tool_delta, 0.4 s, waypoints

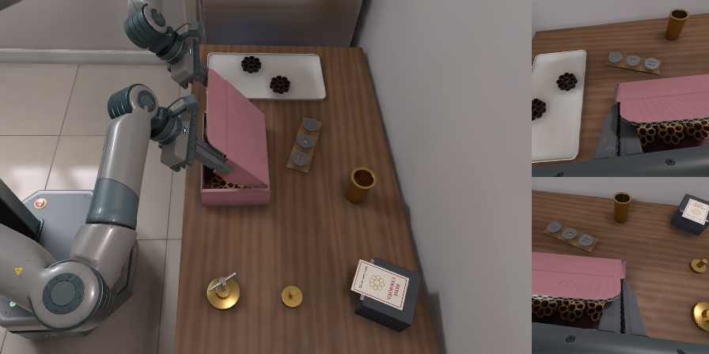R -42 785 517, 63 77 3, 1 3 -100, 2. L -54 788 749, 64 77 4, 10 -2 -100, 2. Base. Camera 949, 5 85 53, 100 -6 0

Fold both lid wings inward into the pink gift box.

R459501513502532498502 L460499513498532502502 B500500500
